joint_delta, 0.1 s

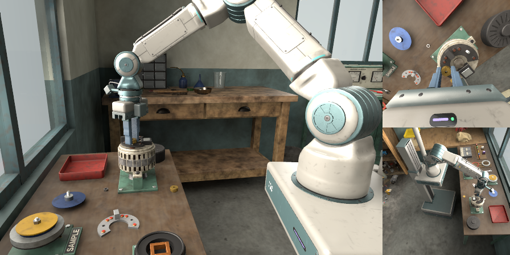R joints 52 43 41 94 -34 55 -154, 559 -224 154, 0 0 -100, -43 -90 0, 23. Torso joints 523. Base. Camera 367 554 412, 2 -96 -27, -100 -2 2

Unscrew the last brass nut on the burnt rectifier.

R536523558503449519345478
